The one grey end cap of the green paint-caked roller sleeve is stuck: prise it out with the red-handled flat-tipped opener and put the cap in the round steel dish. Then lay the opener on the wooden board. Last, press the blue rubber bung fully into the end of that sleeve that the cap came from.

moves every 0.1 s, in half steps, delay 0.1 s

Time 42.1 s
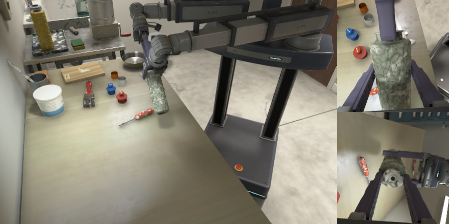C539 R482633501526558423519419445040e491596552 L484647494481581555595500532061e519596469

R497488517494500499500 L504506493494500499500
R495488520494500499500 L505508491492500498500
R493488524494500499500 L504508493492500498500
R492488525494500499500 L502508492492500498500
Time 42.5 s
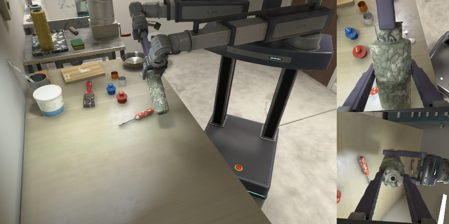C539 R481632504526556422518417447040e490596554 L484648494482583554595500532061e518596470

R492488530495500497500 L502506497494500499500
R490486533495500497500 L503506495494500499500
R492488530495500497500 L503504495494500499500
R495492516
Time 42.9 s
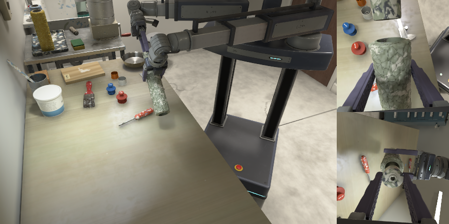C539 R478629510527553419517415450040e487596560 L484649493483585550595500532061e518596471

hold
L503498499
hold
R500502504502500501500 L500498496499498502500
R492518530511506502500 L490504469491492508500
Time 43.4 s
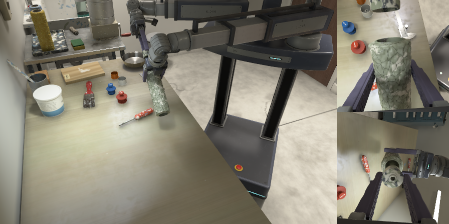C539 R478629512527552419516415451040e486596562 L484650493483586549595500532061e518596471

R482536559521514500500 L480510440482484515500
R476546576528518500500 L474510422475480520500
R476548581531518499500 L471506418474480522500
R476546581532516500500 L473500419472482521500
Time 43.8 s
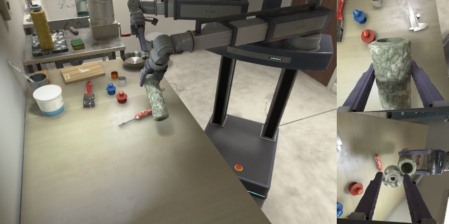C539 R475635521521561424512421440040e487596567 L481652483472588538591512539061e521596469

R475544583531516502500 L472496417472482521500
R475542583531516502500 L474490418472482521500
R475540583531518499500 L474484418473484523500
R475538583531518499500 L474480418473484523500
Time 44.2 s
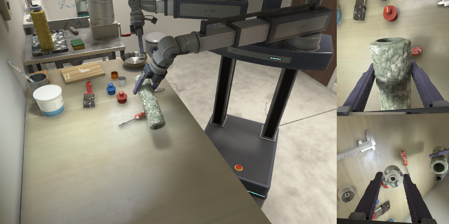C539 R470644538513576436505435424040e487596574 L475651467456588517583532546061e525596467

R475536583530516501500 L474476418471486522500
R475532583531516502500 L474470418471486522500
R476528585532516500500 L474466418471486522500
R476526585532516500500 L474460418471488522500
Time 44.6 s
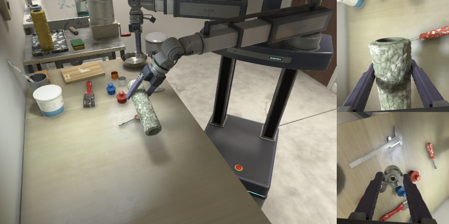C539 R464652557506589454494454411040e485596581 L468646448440580493570556544061e528596464

R477522584530516501500 L476456419471490522500
R478520586531516502500 L477452417468490523500
R478516586531516499500 L476448419468490523500
R477514588532514500500 L476442419468490523500
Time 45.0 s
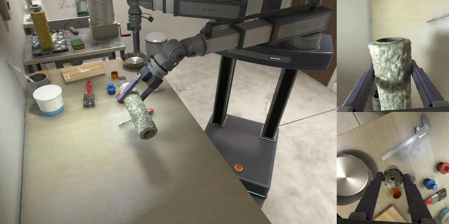C539 R459657574501596473484474405040e482596585 L463638432431567473557574536061e529596460

R475510587532514500500 L476440419470492524500
R477506588531514502500 L476436419470494524500
R480502583530514501500 L477436424469496521500
R488500553519510499500 L486456453480496514500
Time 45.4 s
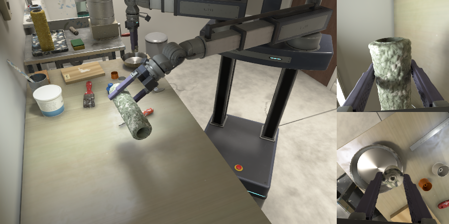C539 R454659592500600494474494404040e478596589 L458626416423548458543588521061e527596454

L496480479492498507500
hold
hold
hold
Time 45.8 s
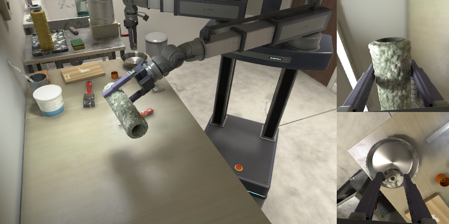C539 R452659597500600500471500404040e477596589 L456623412422542454539591516061e527596453

hold
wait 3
R501502498 L503502499
R501514498e501516498 L503514499e500516500
R501530498e501534498 L501532498e500534500
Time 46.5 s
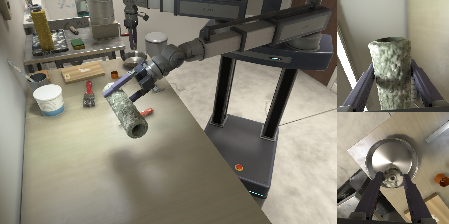C539 R453660597500600500471500404040e477596589 L457623412422542454539591516061e527596453

R501548498e501544498 L501548498e497544498
R501558498e500548500 L501558498e497548498
R503558499e500550500 L503558499e498550499
R503558499e502548501 L503554499e497548501
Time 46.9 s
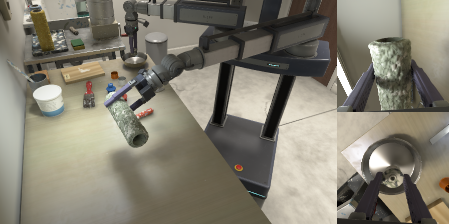C539 R452668596500600500471500404040e477604589 L456633412422543454540590517061e527604453

R503556499e500548500 L503550499e499548502
R500546500e500548500 L503540499e501548503
R500530500e500534500 L501524498e501534503
hold
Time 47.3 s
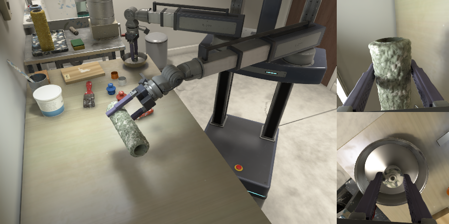C539 R452678596500600500471500404040e477614589 L457642412422542454539590516061e527614453

R503496499
hold
hold
R501498498500500500513
hold
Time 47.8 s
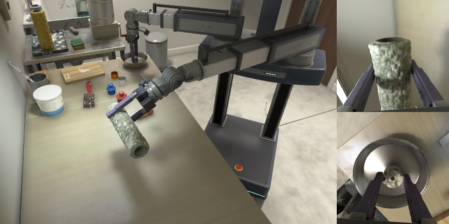C539 R453679596500600500471500404040e477616589 L456642412422542454539591516061e527616453

hold
hold
L502498501
hold
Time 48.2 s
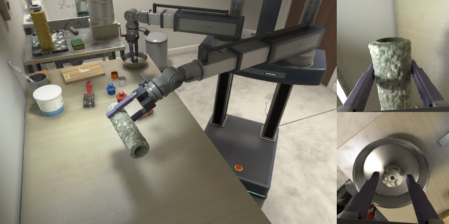C539 R453679596500600500471500404053e477616589 L456642412422542454539591516061e527616453

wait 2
R502496501
R502486501e500488500 L503486499e500488500
R500468500e500472500 L503470499e500472500
R501450498e501458498 L503452499e500458500
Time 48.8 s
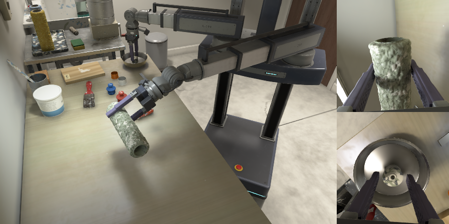C539 R452677597500600500471500404053e477614589 L456640412422542454539591516061e527614453

R501442498e501452498 L501444498e500452500
R503444499e503452499 L501446498e500452500
R503452499e503456499 L501454498e498456499
R503468499e503472499 L503470499e498472499
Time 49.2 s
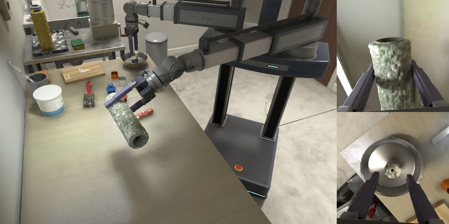C539 R453668596500600500471500404053e477606589 L456631412422542454539591516061e527606453

L503488499
hold
hold
hold
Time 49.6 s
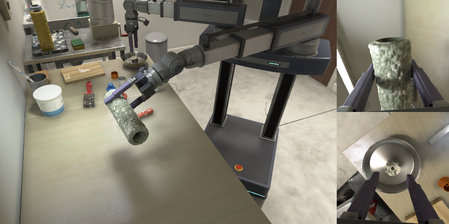C539 R453665596500600500471500404053e477603589 L456629412422542454539591516061e527603453

R502498492502498501492
R509498457502490501500
R516498417500482500500
R521498392500476500500
R521498388500476500500
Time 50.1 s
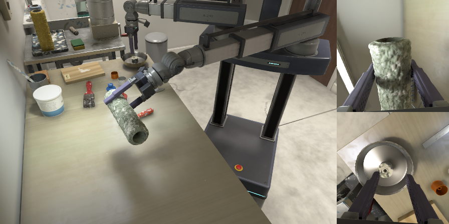C539 R454665586500600500479500402045e480603578 L457629412422542454539591516061e527603453

R521498388499476502500
R521498388497476501500
R521498388498474499500
R520498389498476499500
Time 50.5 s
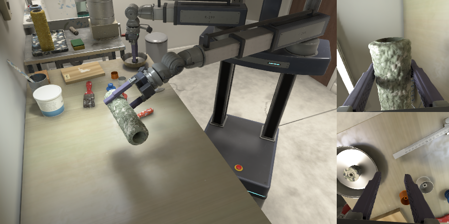C539 R458665564500600500496500400045e484603561 L456629412422542454539591516061e527603453

R519498388498476499500
R521498388499476502500
R520498389499476502500
R521498388498476499500
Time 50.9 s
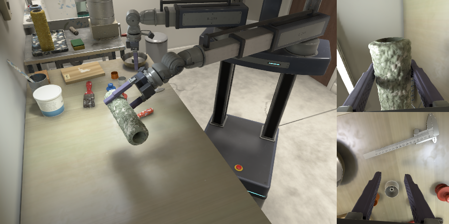C539 R461665544500600500511500401045e487603548 L456629412422542454539591516061e527603453

R519498391498476499500
R520498389498474499500
R523498389499474502500
R521498388500476500500
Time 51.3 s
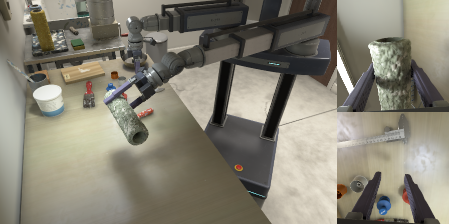C539 R465665522500600500528500404045e489603530 L456629412422542454539591516061e527603453

R520498389498476499500
R520498389498476499500
R521498392497476501500
R520498389499476502500
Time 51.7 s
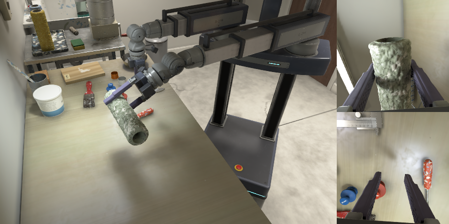C539 R469665500500600500543500410045e491603512 L456629412422542454539591516061e527603453

R521498388498476499500
R520498394498478499500
R513498434498486499500
R506498474
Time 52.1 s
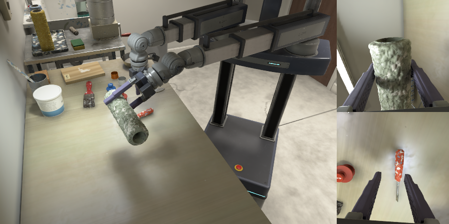C539 R473665478500600500558500418045e493603494 L456629412422542454539591516061e527603453

R503498499500498500500
hold
R502498501
R502502501 L503502499
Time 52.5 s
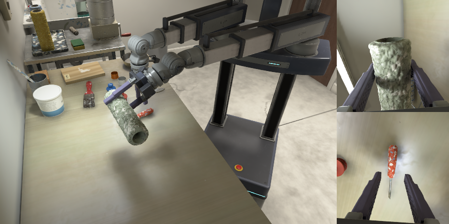C539 R474665475500600500560500420045e493603491 L456629412422542454539591516061e527603453

R500514500e499516502 L503514499e500516500
R500530500e500534500 L502530501e500534500
R501548498e500544500 L500546500e497544501
R503558499e502548501 L500558500e496548500
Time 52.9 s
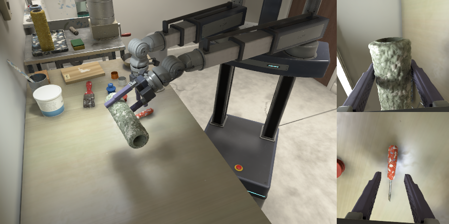C539 R474669475500600500560500420045e493606491 L457633412422542454539590516061e527606453

R503560499e502548501 L503558499e497548498
R502560501e501548503 L503554499e498548499
R502558501e499548502 L503552499e500548500
R502556501e501548503 L502548501e500548500
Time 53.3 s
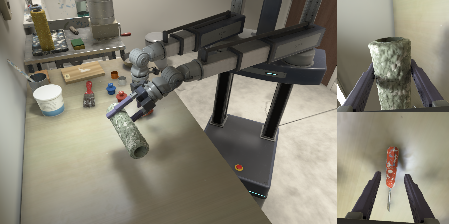C539 R474680475500600500560500420045e493616491 L456644412422544454541590517061e527616453

R503546499e500548500 L502538501e503548502
R503528499 L502520501e503530502
hold
hold
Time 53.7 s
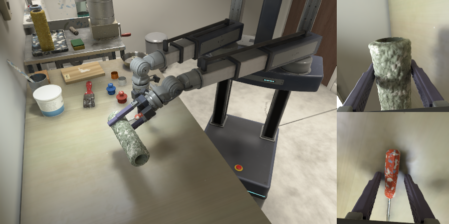C539 R474687474500600500560500420045e493625491 L456651412422542454539591516061e527625453

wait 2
R500498500500500500460
R500498500500500500460
R502498501500500500460
hold
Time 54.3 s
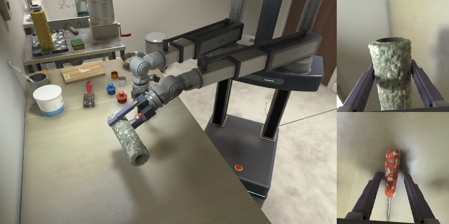C539 R474687474500600500560500420045e493624491 L456651412422542454539591516061e527624453

R502498501500500500460
R500498500500500500466
hold
hold
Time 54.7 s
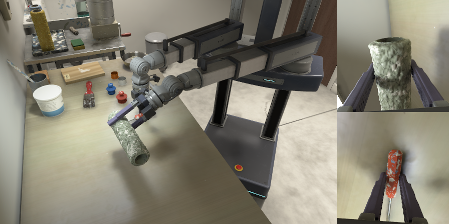C539 R474687475500600500560500420024e493624491 L456651412422542454539591516061e527624453

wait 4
R502498501
hold
hold
R502494501 L503494499
R502484501e502486501 L503484499e500486500
R502468501e502470501 L503468499e500470500
R502450501e502458501 L502450501e502458501
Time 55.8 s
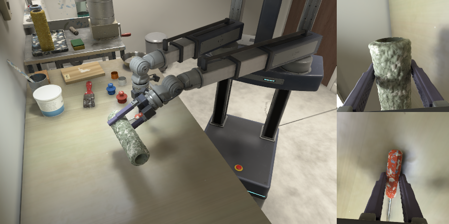C539 R474686475500600500560500420023e493622491 L456649412422542454539591516061e527622453

R503438499e502452501 L502438501e502452504
R503436499e502450501 L502438501e502450504
R501436498e502452501 L502440501e502452501
R500436500e502452501 L503442499e502452501
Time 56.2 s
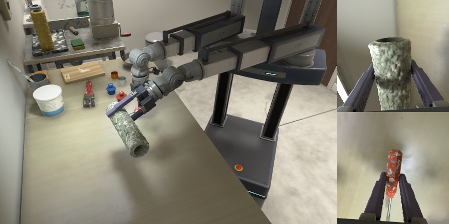C539 R474677475500600500560500420023e493614491 L456640412421541454538591516061e527614454

R502438501e501452503 L503444499e500452500
R502446501e502452501 L503454499e498452499
R502462501e502466501 L502470501e497466498
hold
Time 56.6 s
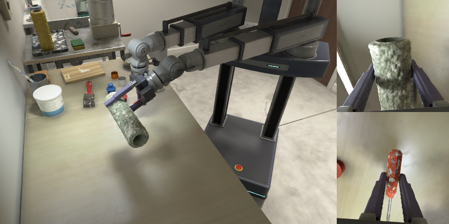C539 R474666475500600500560500420023e493602491 L456629412422542454539591516061e527602453

hold
hold
R503498499
hold
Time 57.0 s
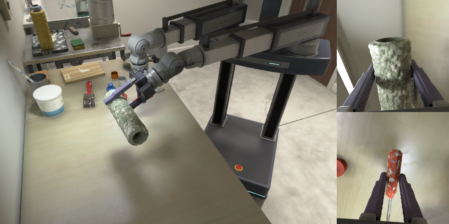C539 R474665475500600500560500420023e493602491 L456629412422542454539590516061e527602453

R496498507500502500500
R470498536500508500500
R443498566500514500500
R428498581499518502500
R427498582499518502500
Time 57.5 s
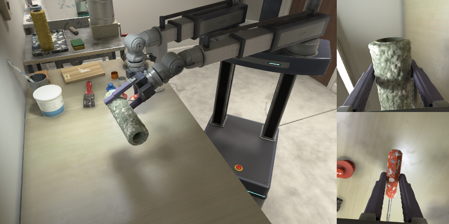C539 R466665483501600500555499416023e485602500 L456629412422542454539591516061e527602453

R426498584502518501500
R427498585502518501500
R428498583502518501500
R426498584500518500500
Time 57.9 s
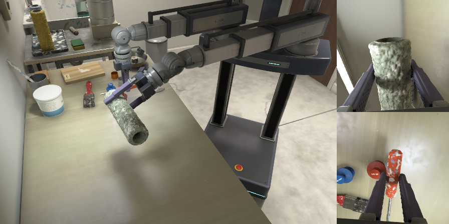C539 R451665500500600500544500410023e472602513 L456629412422542454539591516061e527602453

R428498581500516500500
R427498582502518501500
R428498583502518501500
R428498583502518501500
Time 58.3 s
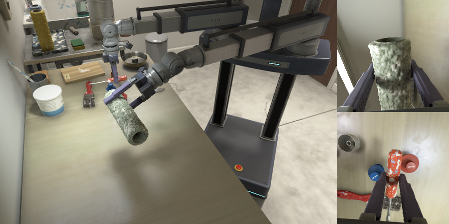C539 R438665515500600499534499406023e462602523 L456629412422542454539590516061e527602453

R427496582502518501500
R426496584502518501500
R427496582500518500500
R428496583499518502500
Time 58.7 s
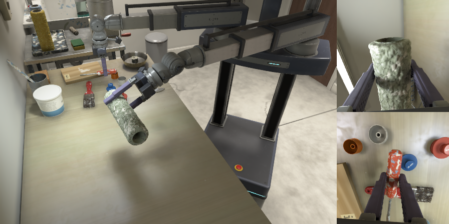C539 R421666533500600500520500402023e444603540 L456629412422542454539591516061e527603453

R427496582499518502500
R429496582502518501500
R427496582502518501500
R427496582502518501500
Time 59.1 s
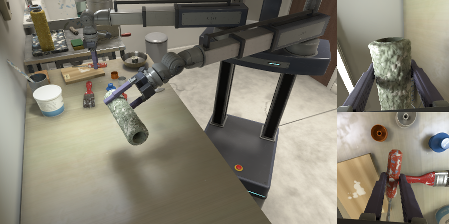C539 R407666550500600500508500400023e430603553 L456629412422542454539591516061e527603453

R426496584500518500500
R435496576500516500500
R459496550
hold
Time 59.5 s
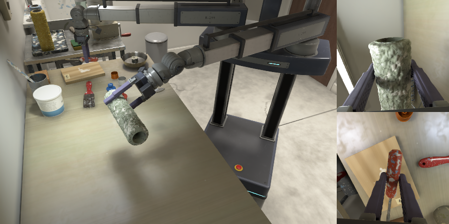C539 R394666564500600499497499400023e419603564 L456629412422542454539591516061e527603453

hold
R502494497
hold
R501500498 L501502498
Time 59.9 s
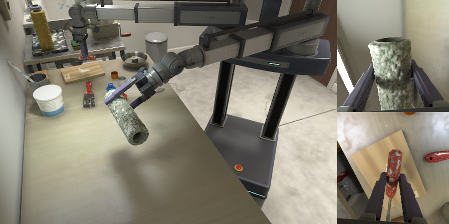C539 R392666567500600500496500400023e417603566 L456629412422542454539591516061e527603453

R503514499e500518500 L501516498e498518499
R503532499e500534500 L503534499e498534499
R501548498e498546499 L503550499e497546501
R501556498e498550499 L503556499e496550500
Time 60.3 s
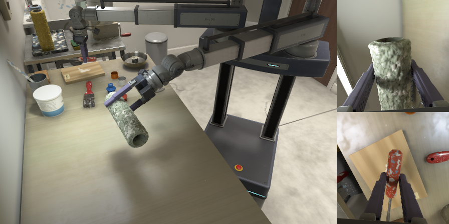C539 R392669567500600500496500400023e417606566 L456633412422542454539590516061e527606453

R503558499e498550499 L503558499e496550500
R502554501e499548502 L503552499e497548501
R502544501e499548502 L503538499e501548503
Re497530501 L502520501e501530503
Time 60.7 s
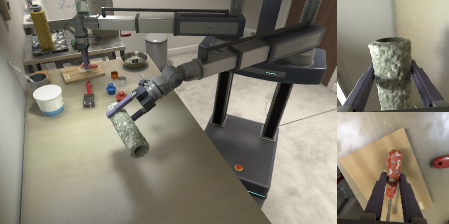C539 R392680567500600500496500400023e417619566 L456645412422543454540590517061e527619453

hold
L500498500
R501496498
hold
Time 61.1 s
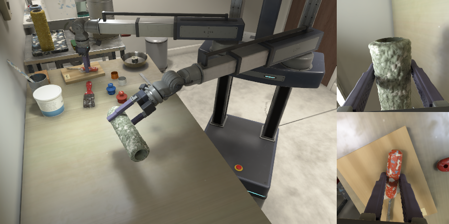C539 R392683567500600500496500400023e417620566 L456646412422542454539590516061e527620453

hold
R502496501500500500522
hold
hold
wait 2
